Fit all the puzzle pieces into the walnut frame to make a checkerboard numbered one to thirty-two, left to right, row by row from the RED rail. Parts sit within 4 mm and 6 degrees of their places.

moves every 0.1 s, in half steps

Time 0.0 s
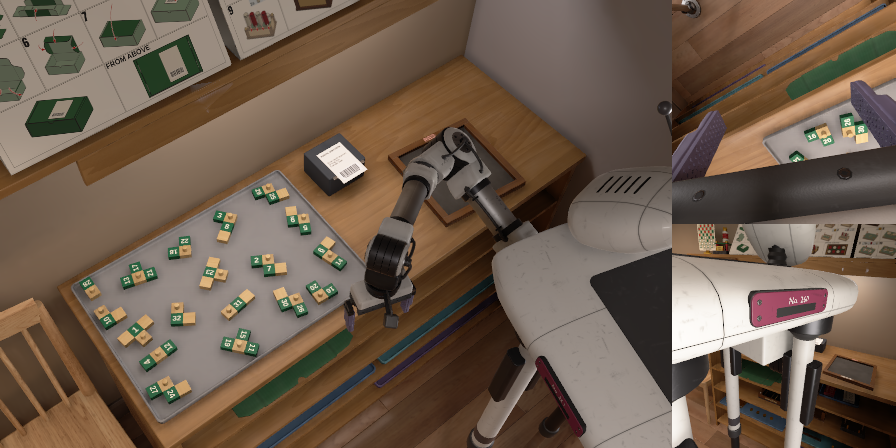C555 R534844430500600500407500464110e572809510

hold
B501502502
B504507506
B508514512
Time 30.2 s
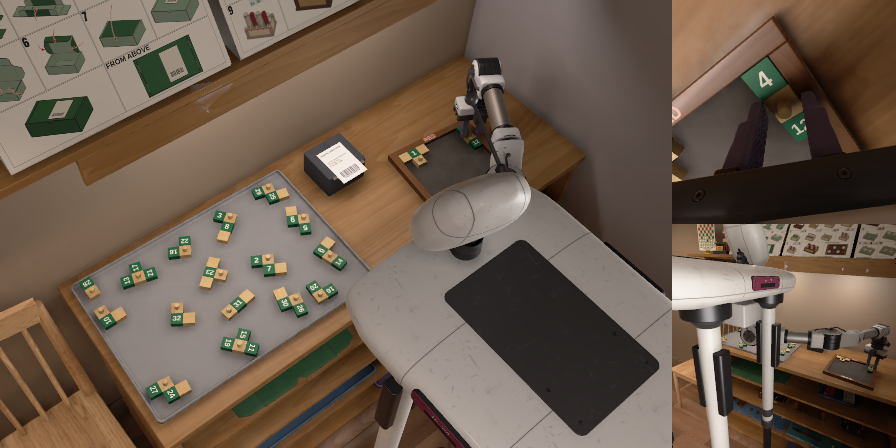C555 R606892598500600500599500516031e606835507

R482462492500502500500
R465466484
R443468475500504500500
R426470465500506500500
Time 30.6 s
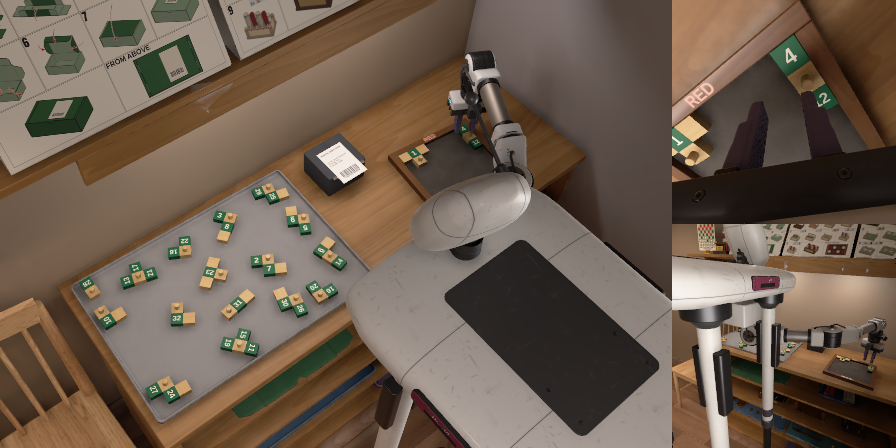C555 R598883595500600500599500514031e610831504

R413474459500506500500
R405476457500506500500
R401478456499506502500
R401480456497506501500e501498498
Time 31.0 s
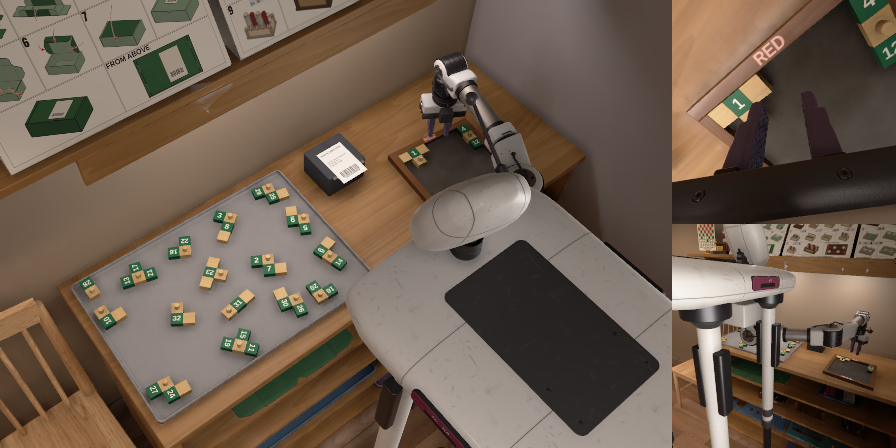C555 R578878585500600501600500510031e613827501

R401482456497506501500e493496506
R401484456500506500500
R401486456500506500500
R401488456499506502500
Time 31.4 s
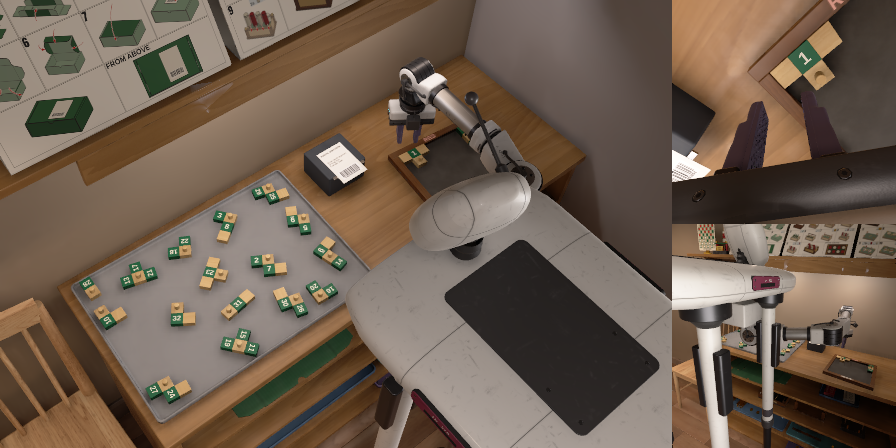C555 R557874575500600501600500505031e611825502

R401492456497506501500
R403494457497506501500
R403496457500506500500
R402498454500506500500
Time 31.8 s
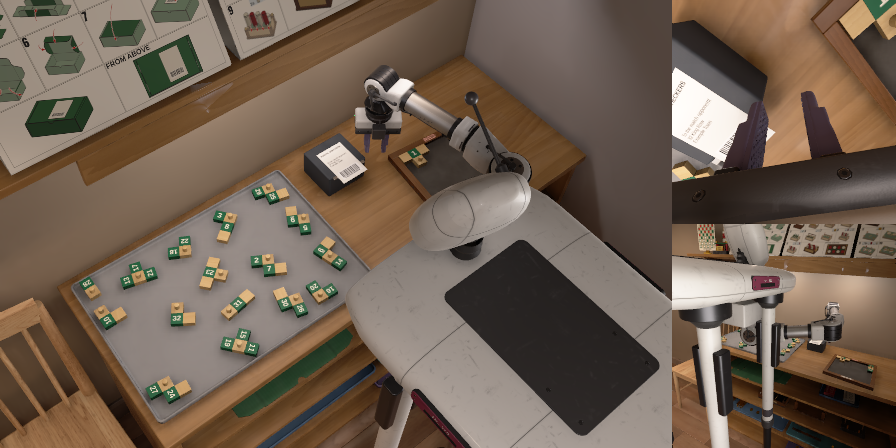C555 R536873565500600500600500500031e605823506

R402498454500506500500
R403500457500506500500e451500531
R403500457499506502500
R403502457499506502500
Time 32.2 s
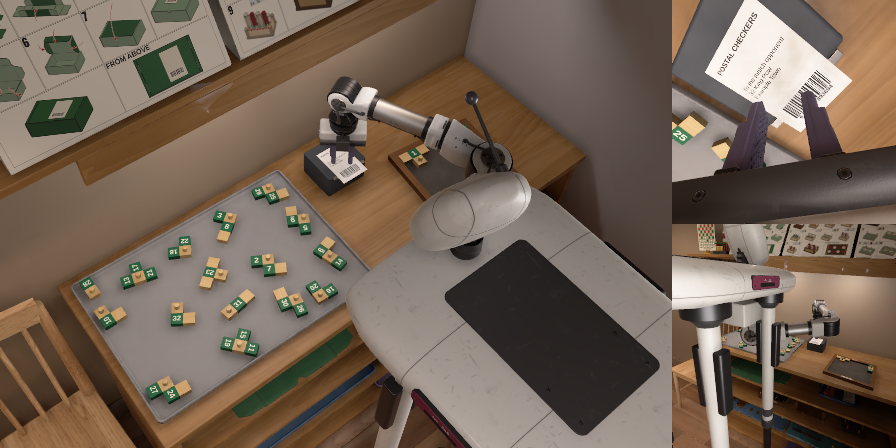C555 R517872557500600501600500496031e595822513

R403504457500506500500
R403506457500506500500
R403508457500506500500
R403512457500506500500
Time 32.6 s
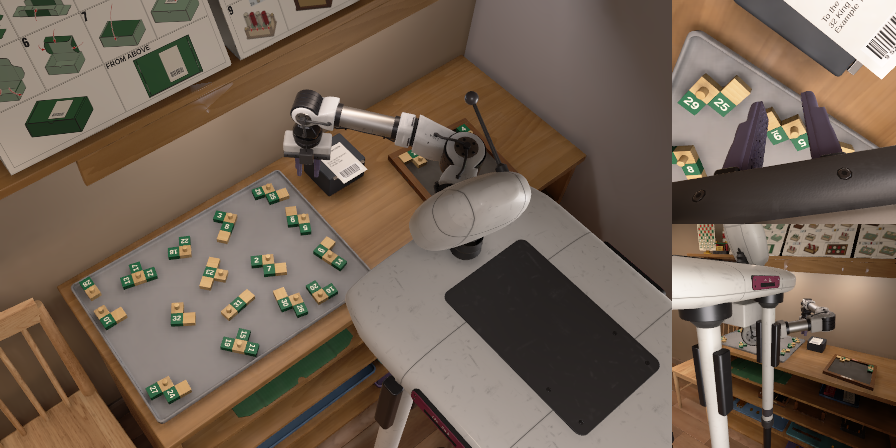C555 R494874546500600500600500491031e581821518

R401516456499506502500
R401518456499506502500
R403520457500506500500
R406522456500506500500e414516512
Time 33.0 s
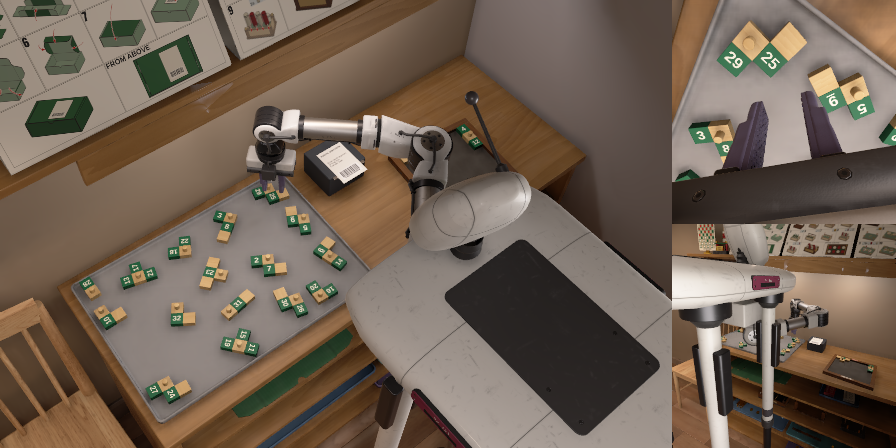C555 R472878536500600500599500486031e563821522

R409522459500506500500
R416522462500506500500
R431520469
R447520476501504503500
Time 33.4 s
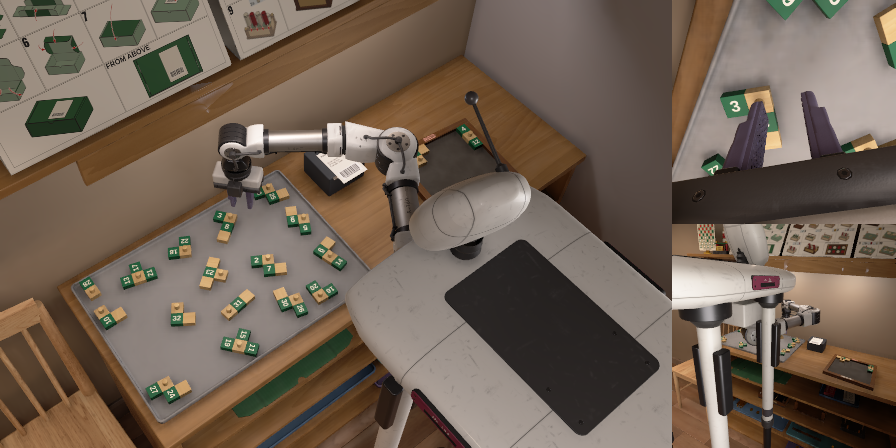C555 R456882528501600500598499482031e545824523

R467520485
R482518492
R493510497
hold
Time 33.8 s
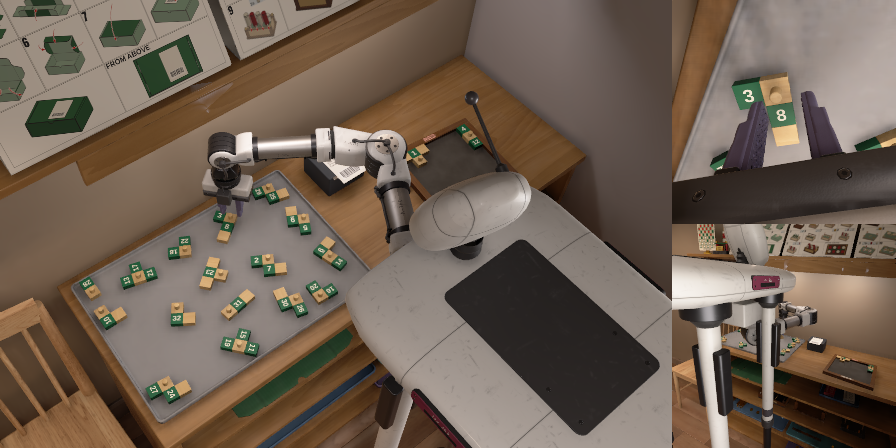C555 R449886525500600500598500481031e541826523

R500500500
hold
hold
R494504504
R488508508
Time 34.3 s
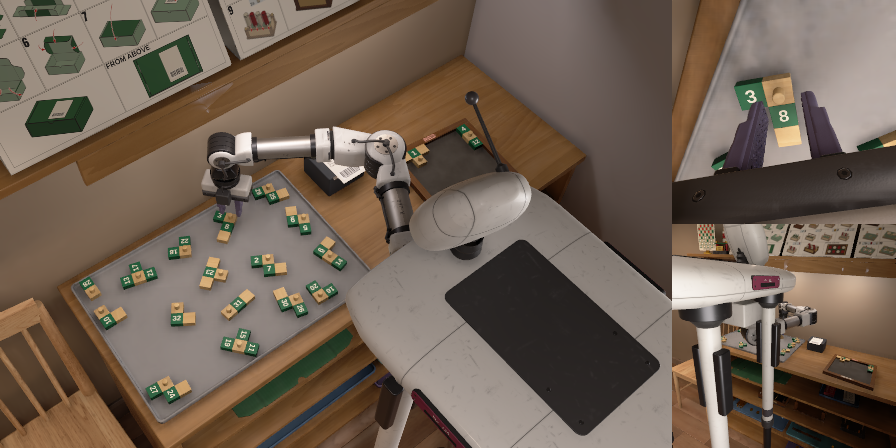C555 R448886525500600500598500481031e541826523

R489516506
R497522503
R500524500
R500522500
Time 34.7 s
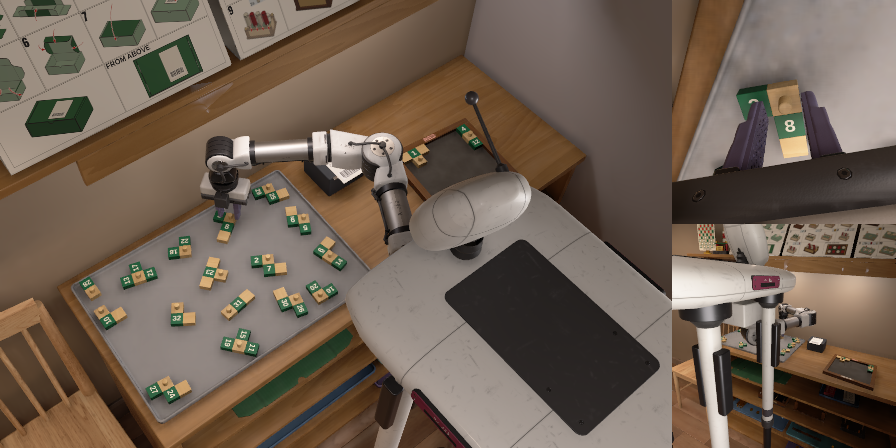C555 R448891526500600500598500481031e539828523

R500512500
R500504500
hold
R500500500500500500469
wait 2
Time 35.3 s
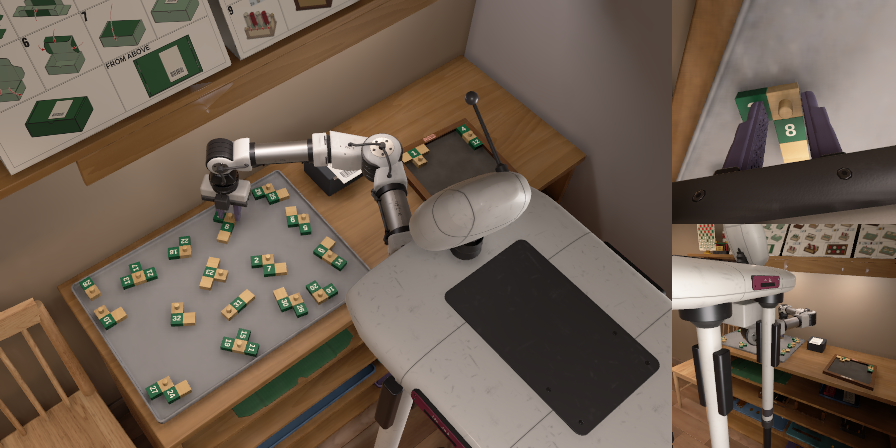C555 R448892526500600500598500481031e539829523

hold
hold
hold
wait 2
R500482500
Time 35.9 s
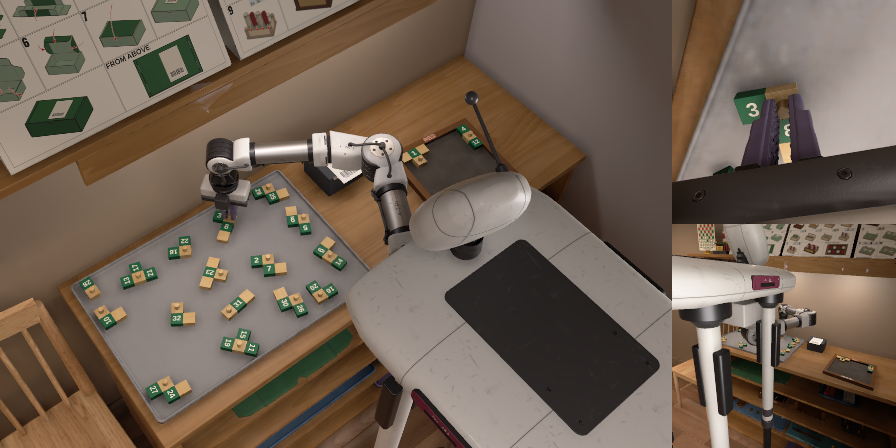C555 R448892526500600500598500481010e539829523

R500464500
R502458501
R509460504
R526462510500496500500
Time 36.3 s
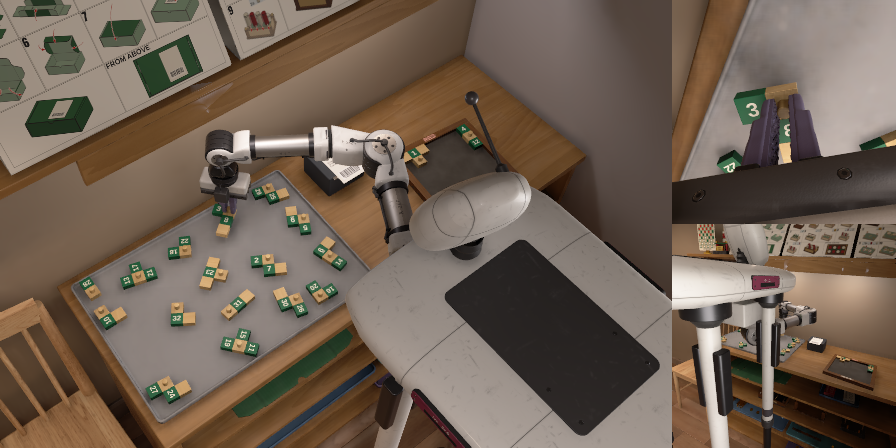C555 R448884526500600500598500481010e540825522

R547464517500492500500
R566466528498488499500
R579470538498486499500
R590472545500486500500
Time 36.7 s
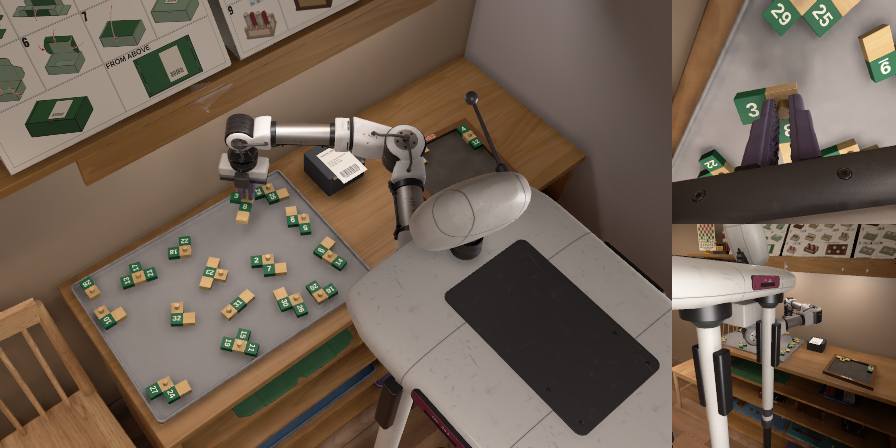C555 R459877531500600500599500488010e553821523

R598474546500486500500
R598476546500486500500e586500490
R598478546499486497500
R597482548499486497500
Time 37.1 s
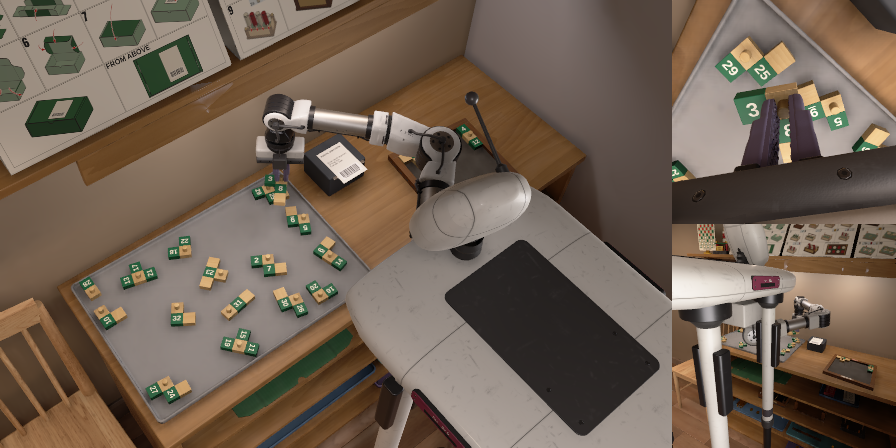C555 R483871542500600500600500500010e571821521

R597484548500486500500
R597488548500486500500
R597492548500486500500
R597496548500486500500
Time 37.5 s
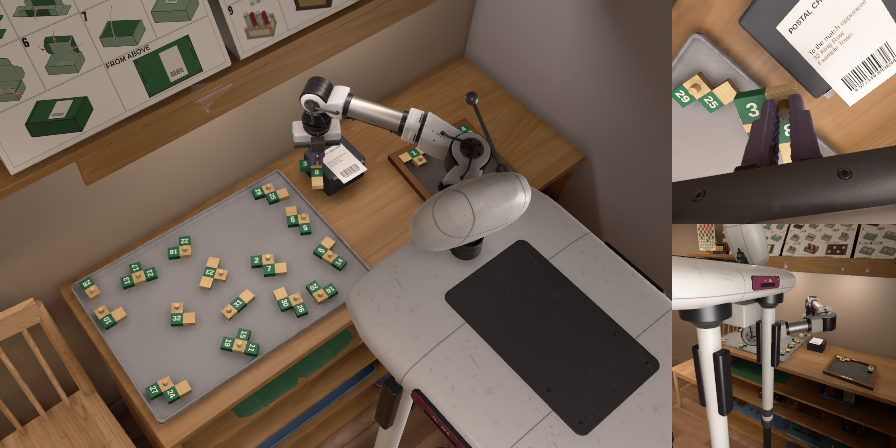C555 R504868553500600500599501511010e587821516

R598496546500486500500
R598498546501486498500
R597500548501486498500
R597500548500486500500
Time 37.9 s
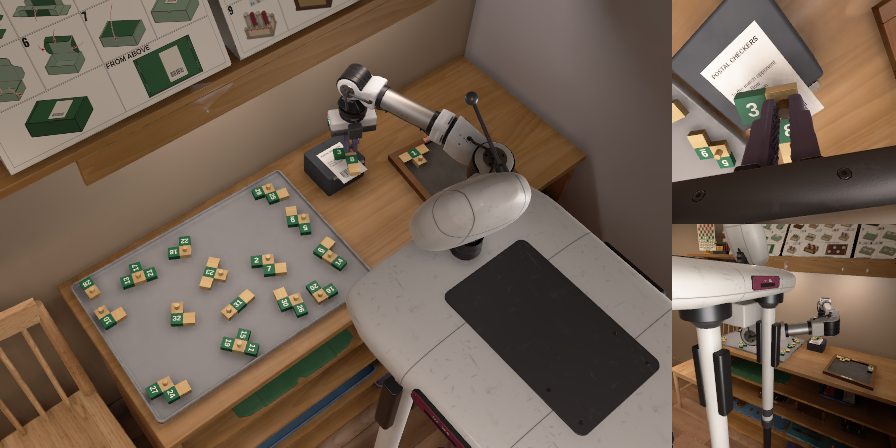C555 R522868562500600500598500520010e598822511

R599502549500486500500
R597504548500488500500
R597508548500488500500
R597512548500486500500
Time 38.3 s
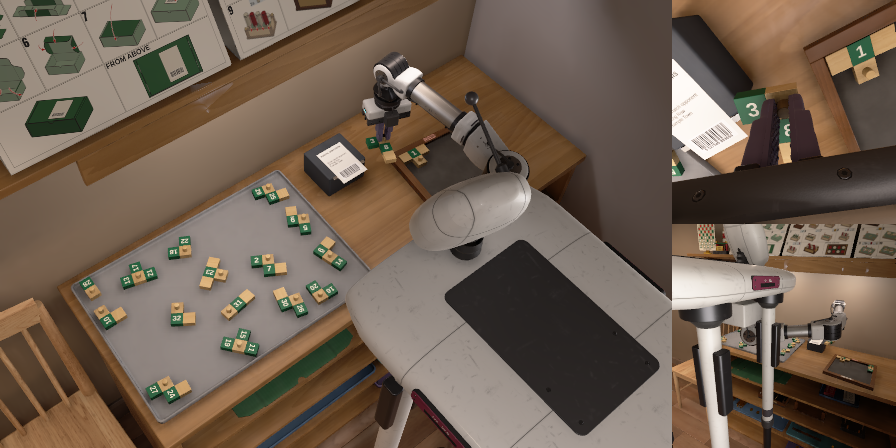C555 R543869573499600500595501530010e605824506

R597514548501486498500e518518488
R597518548503486499500
R598522546502486501500
R598522546500486500500
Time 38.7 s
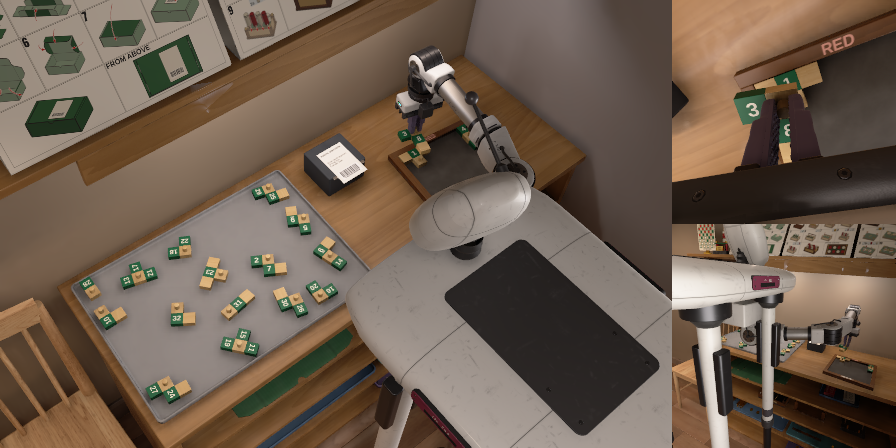C555 R567873585499600500591501541010e609827504

R597522548501486498500
R589522546501486498500
R582524541501486498500
R568524535503488499500
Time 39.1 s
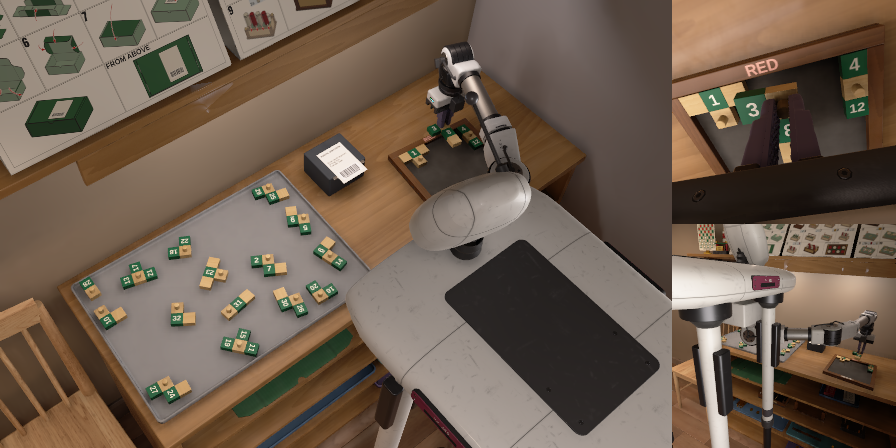C555 R587878595500600499586501551010e606829507

R551522527503490499500
R531520518500492500500
R517520510500496500500
R507512503
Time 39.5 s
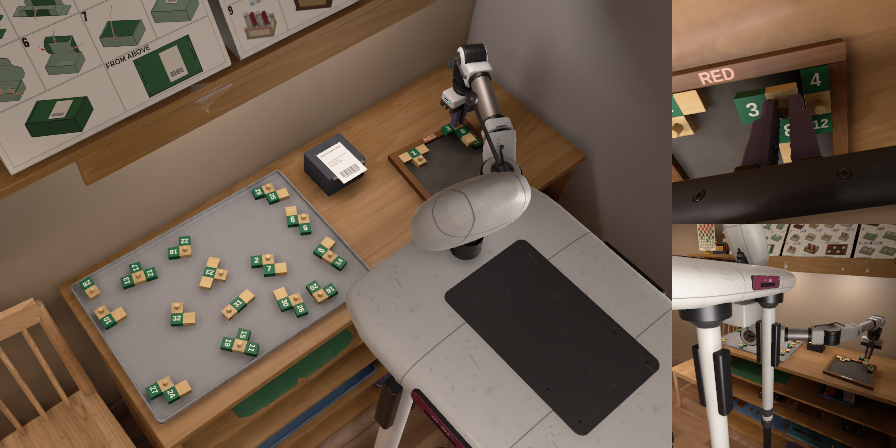C555 R595882599499600500583501555010e603831509

hold
R500500500
hold
hold
hold
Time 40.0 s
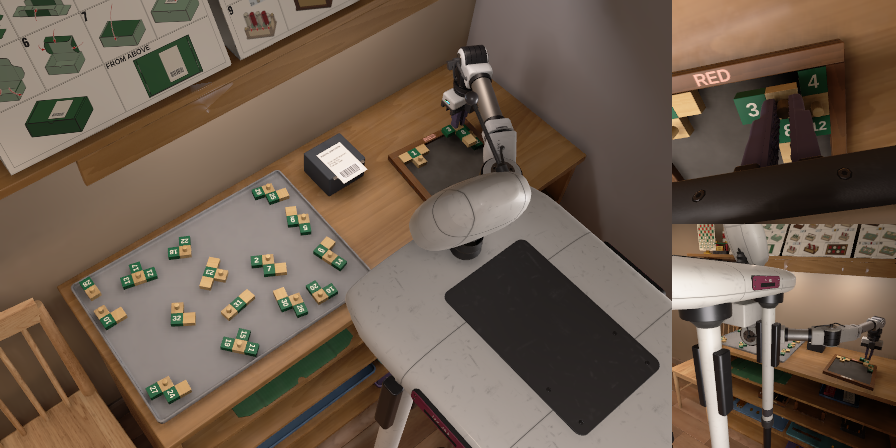C555 R596883599500600500583500555010e603832509

R498512499
R499524497
R501526498
R500518500
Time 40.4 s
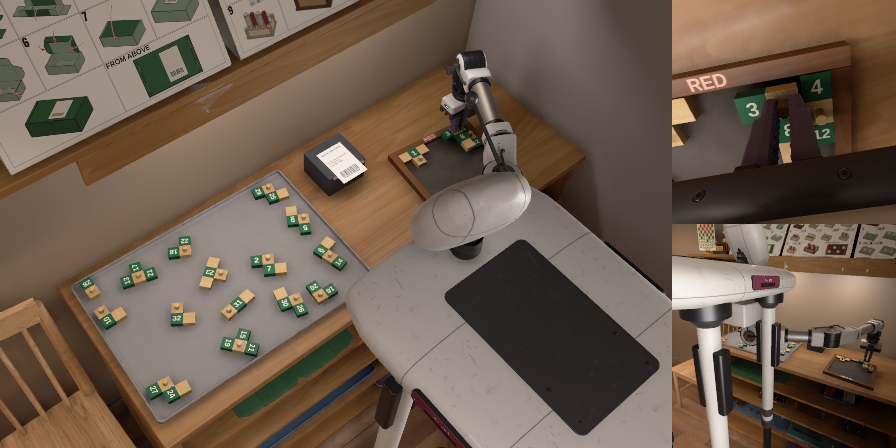C555 R596887599500600500583500555010e604834508

R501516503
R500518504
R500518504
R500514504
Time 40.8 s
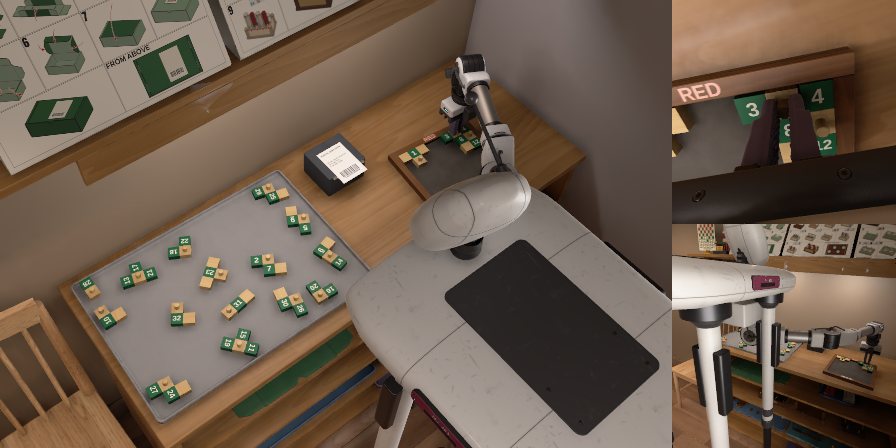C555 R596891600500600500583500555010e603836509

R500506504
hold
hold
hold
R502500501502500501520
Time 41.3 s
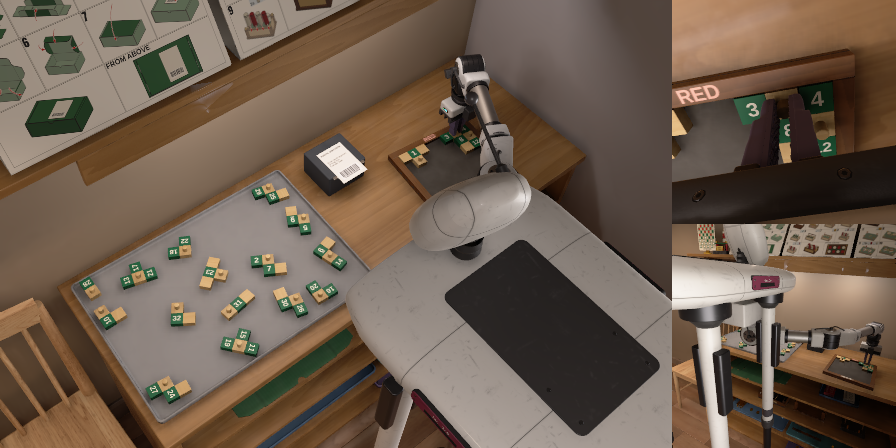C555 R596891600500600500583500556010e603836510

hold
R502500501500500500500
hold
hold
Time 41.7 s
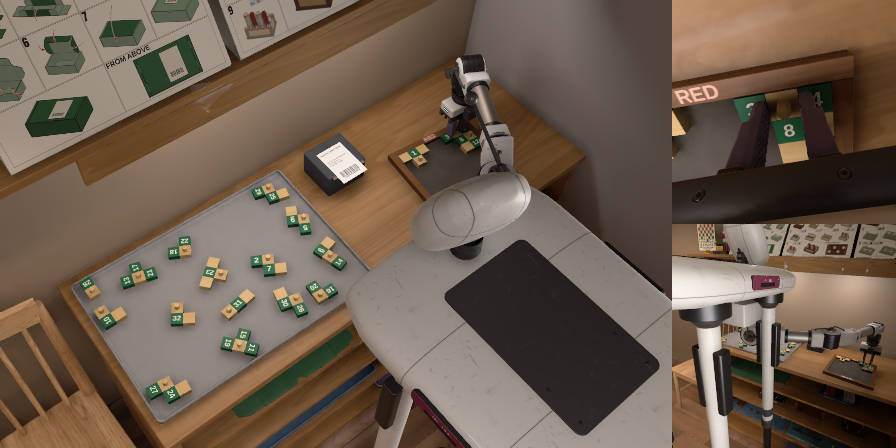C555 R596892600500600500583500556030e603836509

hold
hold
hold
R500486500
R496470498
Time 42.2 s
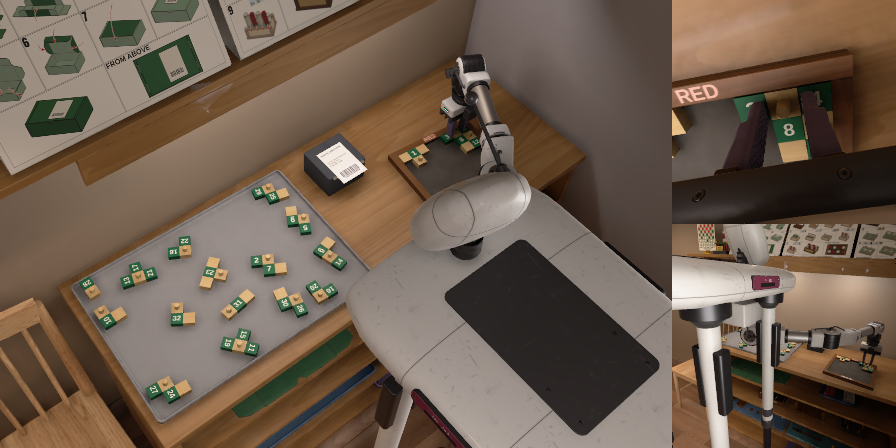C555 R596891600500600500583500556030e603835509

R485464489
R470466473500498500500
R453468459500496500500
R437470445500496500500
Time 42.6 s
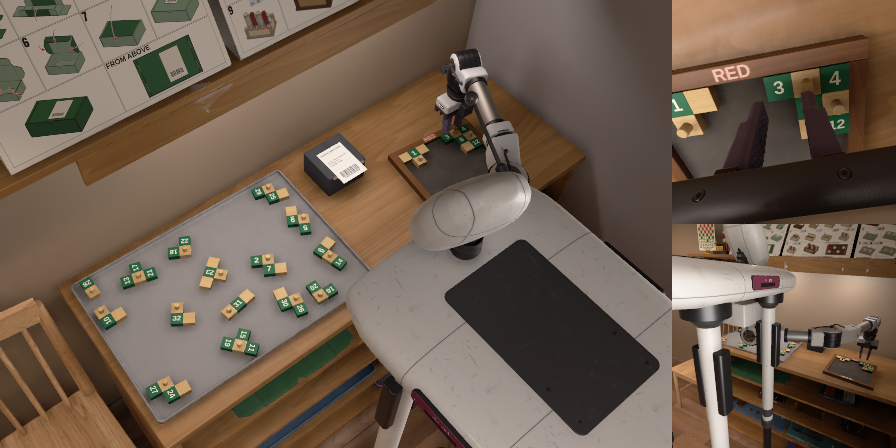C555 R590883595500600500582500557030e608832506

R426474436
R419478431497496501500
R417478430
R417480430499496502500
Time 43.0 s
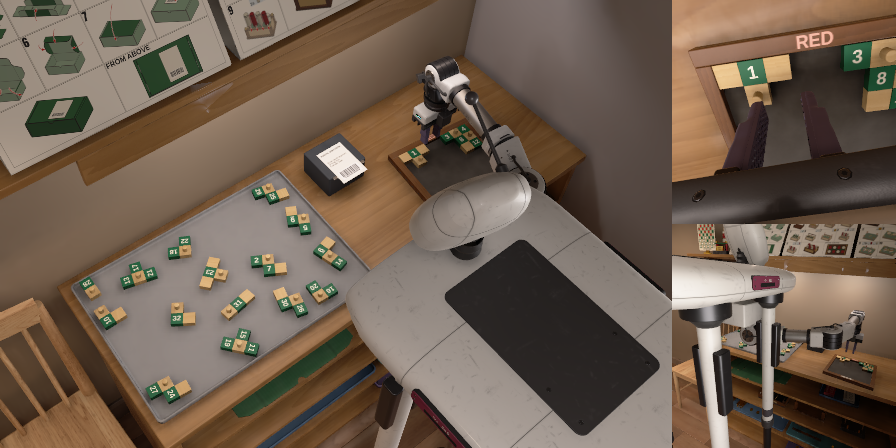C555 R573878580500600500581500559030e615829499

R417482430500496500500e512498488
R417484430498496499500
R416486429497496501500
R416488429499496502500
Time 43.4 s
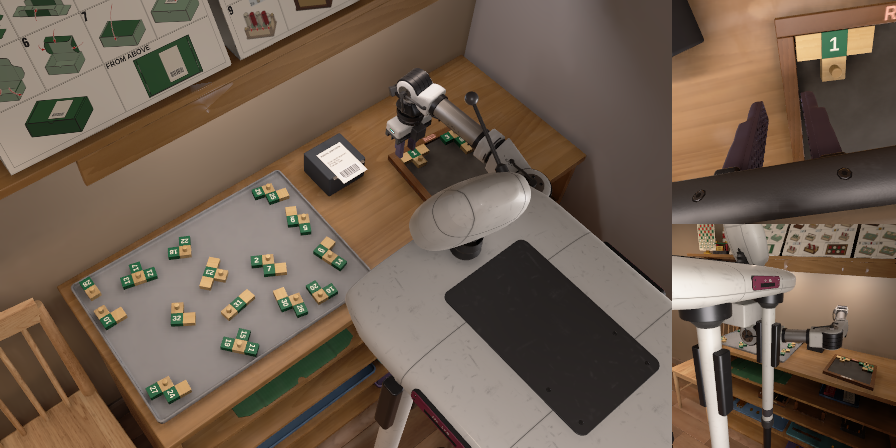C555 R556874565500600500579499561030e616827498

R417490430499496502500
R415494431
R415496431497496501500
R417498430
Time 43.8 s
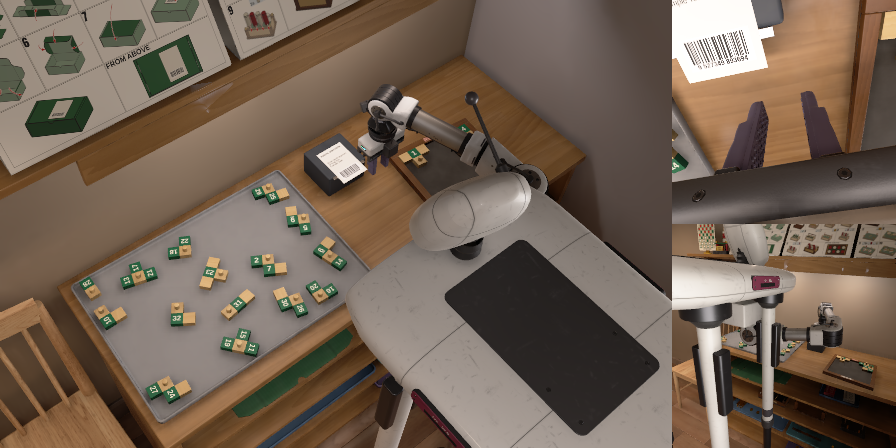C555 R538872550500600500577500563030e614826500

R417500430500496500500
R417502430500496500500e465498528
R417504430
R419506431497496501500
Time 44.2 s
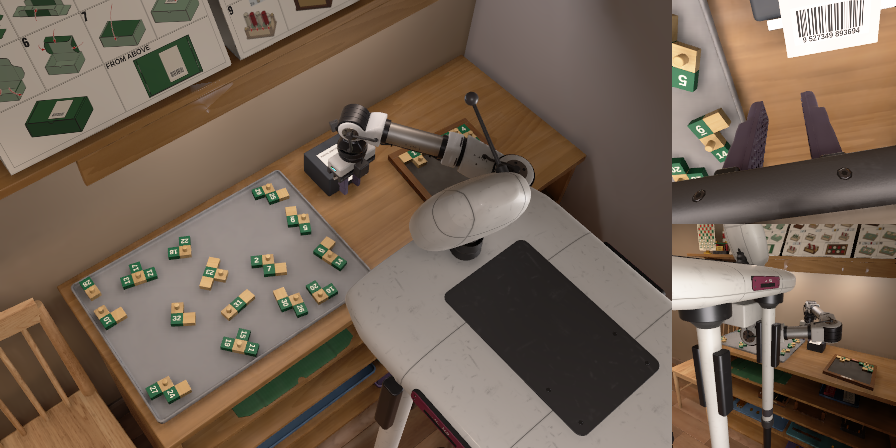C555 R522873536500600501576499565030e606824506

R419508431
R419512431500496500500
R417516432500496500500
R418520433500496500500
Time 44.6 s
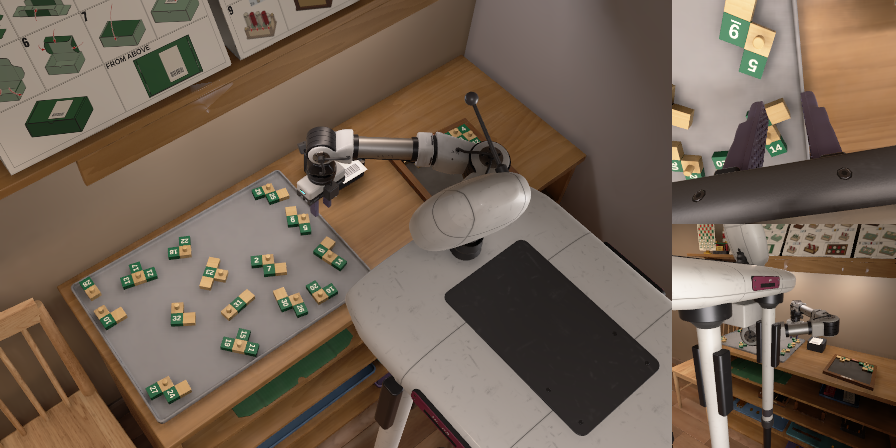C555 R504875521500600500574500567030e593822514

R419520431499496502500e421506535
R419520431499496502500
R424522435500496500500
R430522442500496500500
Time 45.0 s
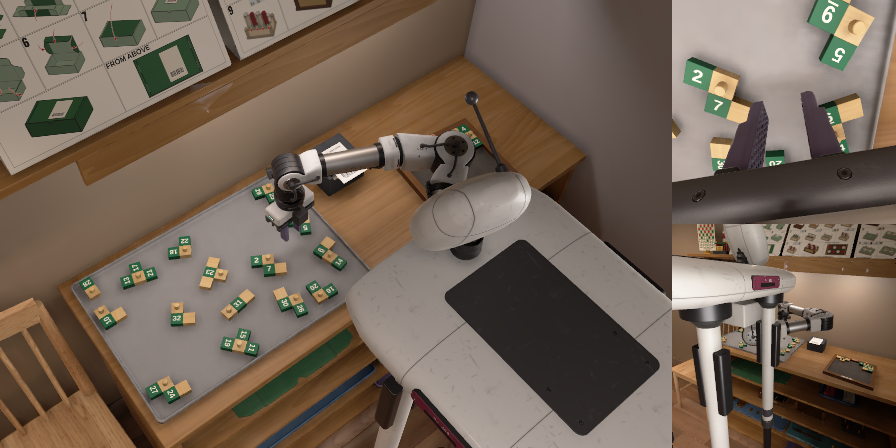C555 R487879505500600500572500569030e575822520

R443520452
R455520462499498502500
R471520476
R484518486500498500500
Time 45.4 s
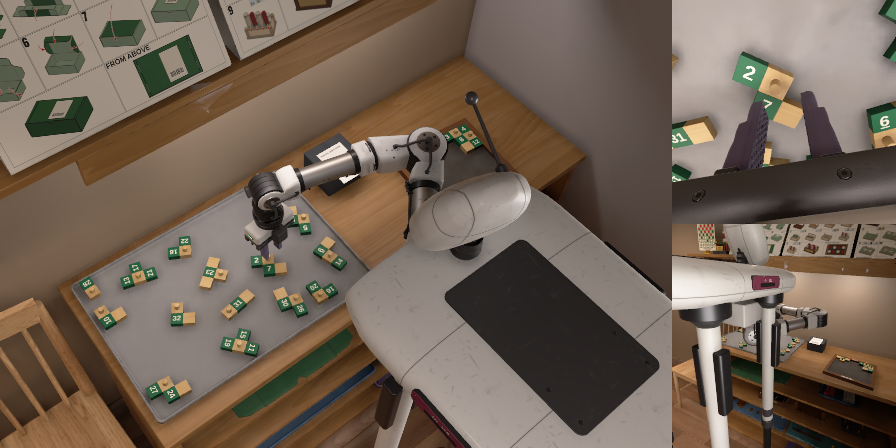C555 R475884495500600500571500571030e562823523

R494510493
hold
R500500500
hold
R499500502
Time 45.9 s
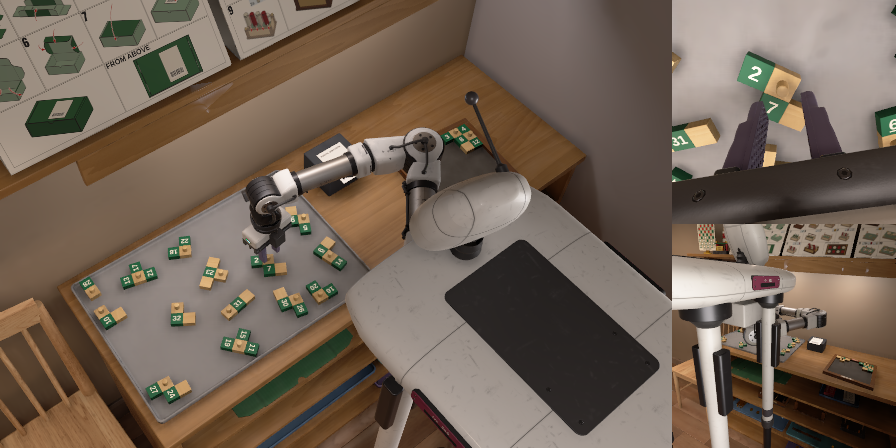C555 R474886494500600500570500571030e561824523

R495502506
R491508509
R493516506
R497522503
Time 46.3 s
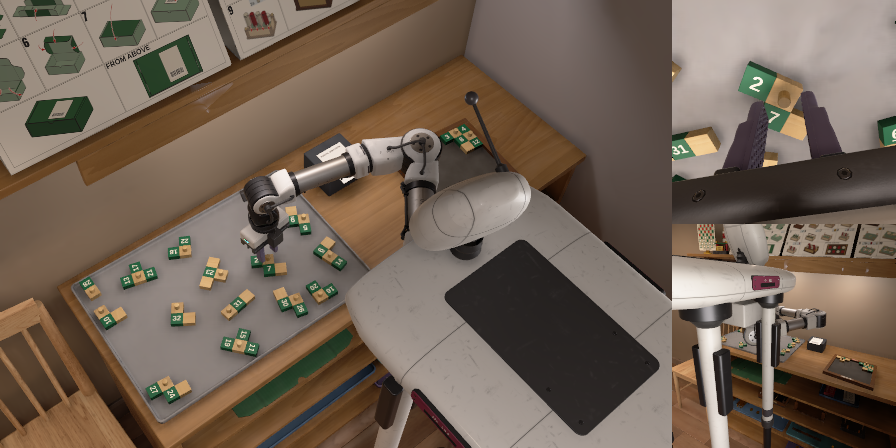C555 R473888496500600500570500571030e560825523

R500524500
R500520500
R500512500
hold
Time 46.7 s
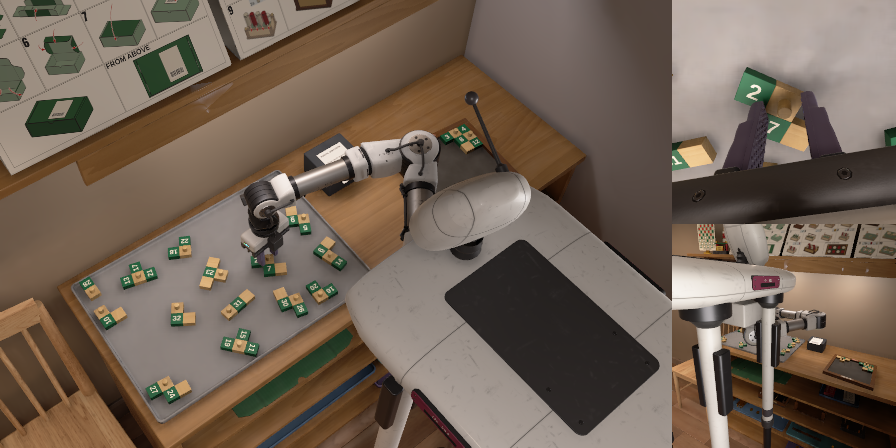C555 R473892496500600500570500571030e560827523

hold
R500500500500500500470
hold
hold
hold
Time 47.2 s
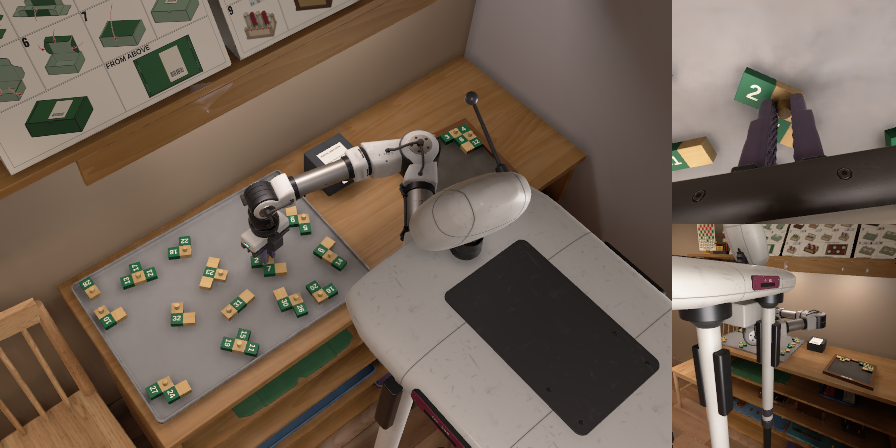C555 R473892496500600500570500571011e559827523

hold
hold
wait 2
R500482500
R500466500
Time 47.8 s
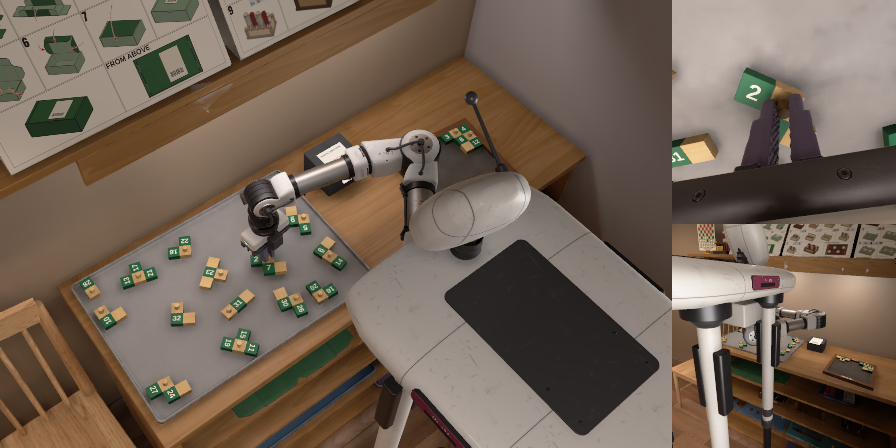C555 R473890496500600500570500571010e560826523

R504460502
R506460505
R519462517500498500500e526492496
R535466529500494500500
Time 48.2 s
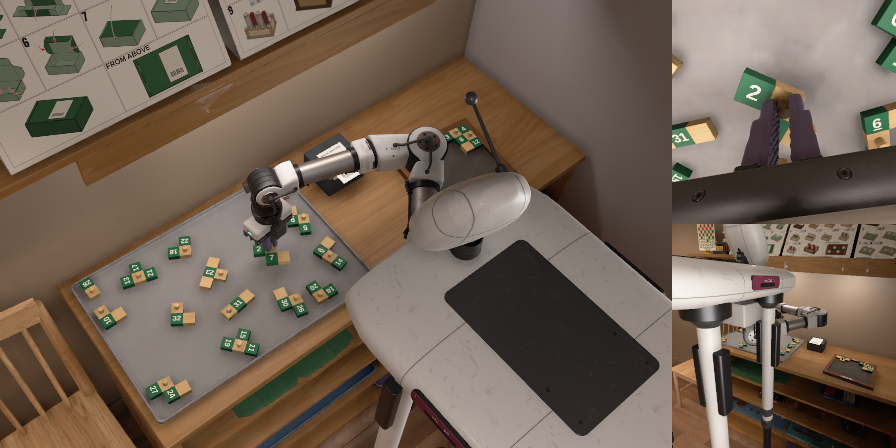C555 R476881498500600500569500572010e563823522

R553470543500492500500
R565470555500492500500
R572472563500492500500
R578476566500492500500
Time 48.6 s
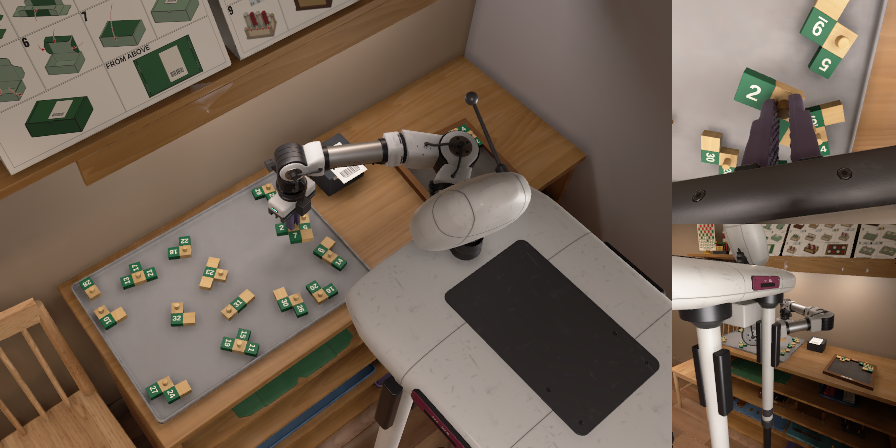C555 R488875509499600500565500576010e579822519

R580478567498492499500
R580480567500492500500
R580482567501492498500
R579484568501492498500
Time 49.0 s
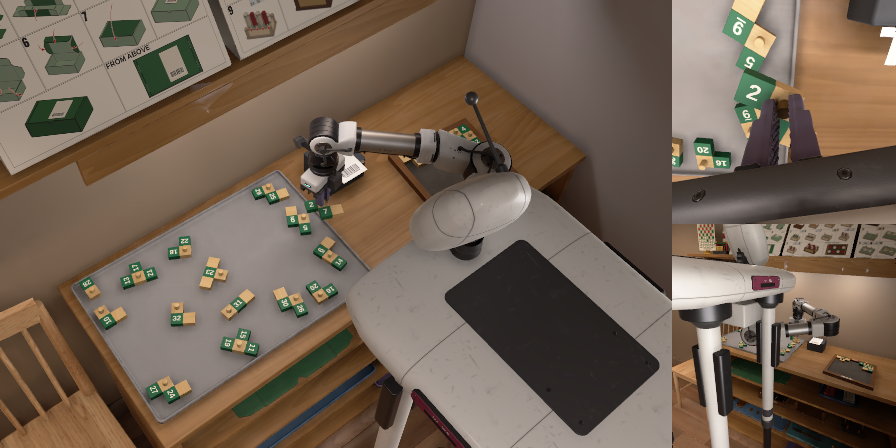C555 R507870526500600500560500580010e596823512

R579488568500492500500e553516471
R579492568500492500500
R580494567501492498500
R578496566501492498500e538486469
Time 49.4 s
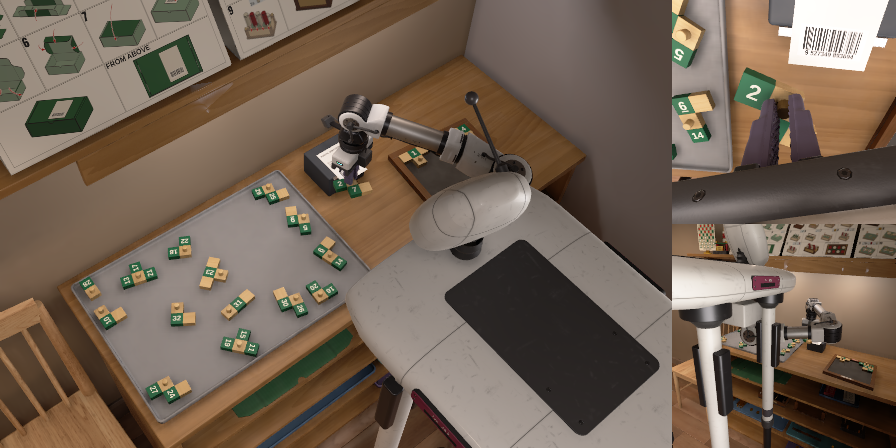C555 R522869539500600500555500583010e606825506

R580498567500492500500e534474467
R579498568500492500500e530484472
R579502568502492501500e522500481
R579506568500492500500e520512485
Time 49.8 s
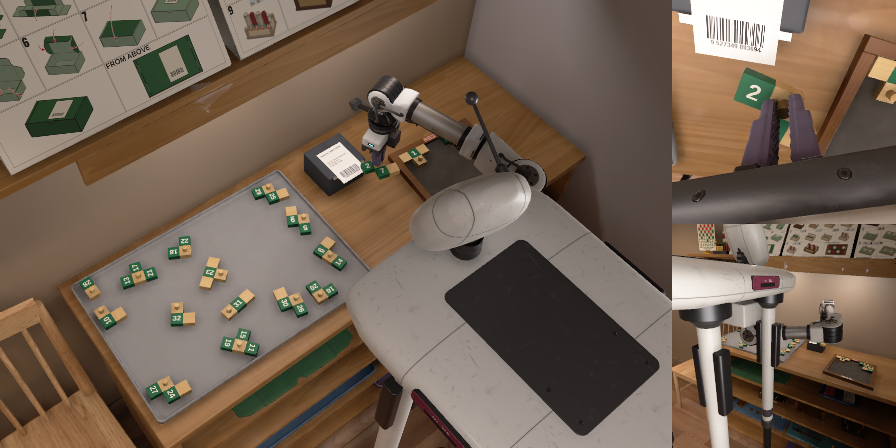C555 R540869554500600500550501587010e613822500

R580510567501492498500
R580514567501492498500
R579518568503492499500
R577520568502492501500
